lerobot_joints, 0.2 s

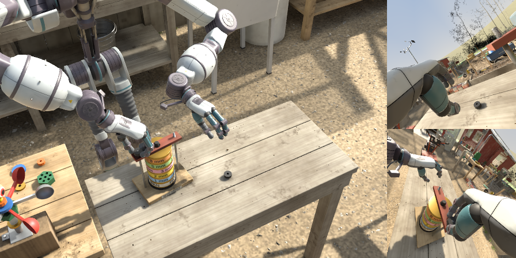R joints 130 42 -143 116 71 -17 35, 617 -124 1017, -1 0 -100, 66 75 0, 20, tips 21 40 152, 34 79 153, 8 81 154. L joints 40 47 -62 121 -29 -76 86, 650 191 932, 60 14 -79, -77 -16 -62, 59, tips 22 -18 154, 33 -97 155, 9 -98 154. Torso joints 547. Base. Camera 1568 -449 2088, -61 36 -71, 55 83 -5
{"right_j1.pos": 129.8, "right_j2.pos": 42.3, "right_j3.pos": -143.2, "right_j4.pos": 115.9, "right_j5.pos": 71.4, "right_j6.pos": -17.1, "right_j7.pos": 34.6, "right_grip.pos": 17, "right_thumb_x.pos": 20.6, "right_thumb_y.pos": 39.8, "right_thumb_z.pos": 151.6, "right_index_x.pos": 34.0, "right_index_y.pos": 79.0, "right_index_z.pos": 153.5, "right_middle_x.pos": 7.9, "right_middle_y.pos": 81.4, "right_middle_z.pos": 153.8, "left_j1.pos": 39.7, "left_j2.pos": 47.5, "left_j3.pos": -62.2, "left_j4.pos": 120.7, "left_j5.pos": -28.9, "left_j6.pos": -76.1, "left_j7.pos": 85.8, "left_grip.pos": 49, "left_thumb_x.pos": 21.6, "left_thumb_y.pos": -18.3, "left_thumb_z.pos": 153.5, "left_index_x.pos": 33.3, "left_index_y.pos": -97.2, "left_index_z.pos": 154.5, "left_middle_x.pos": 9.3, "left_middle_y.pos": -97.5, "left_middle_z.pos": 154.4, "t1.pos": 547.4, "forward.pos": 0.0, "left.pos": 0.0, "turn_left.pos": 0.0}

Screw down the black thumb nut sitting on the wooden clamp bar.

{"right_j1.pos": 123.5, "right_j2.pos": 46.6, "right_j3.pos": -133.7, "right_j4.pos": 119.1, "right_j5.pos": 56.2, "right_j6.pos": -30.7, "right_j7.pos": 54.6, "right_grip.pos": 5, "right_thumb_x.pos": 27.1, "right_thumb_y.pos": 69.9, "right_thumb_z.pos": 139.5, "right_index_x.pos": 31.4, "right_index_y.pos": 64.7, "right_index_z.pos": 149.3, "right_middle_x.pos": 7.7, "right_middle_y.pos": 64.8, "right_middle_z.pos": 146.4, "left_j1.pos": 39.7, "left_j2.pos": 47.6, "left_j3.pos": -62.2, "left_j4.pos": 120.8, "left_j5.pos": -28.9, "left_j6.pos": -76.1, "left_j7.pos": 85.9, "left_grip.pos": 49, "left_thumb_x.pos": 21.7, "left_thumb_y.pos": -17.7, "left_thumb_z.pos": 153.5, "left_index_x.pos": 33.3, "left_index_y.pos": -97.4, "left_index_z.pos": 154.5, "left_middle_x.pos": 9.3, "left_middle_y.pos": -97.5, "left_middle_z.pos": 154.3, "t1.pos": 547.0, "forward.pos": -0.1, "left.pos": -0.1, "turn_left.pos": 0.0}
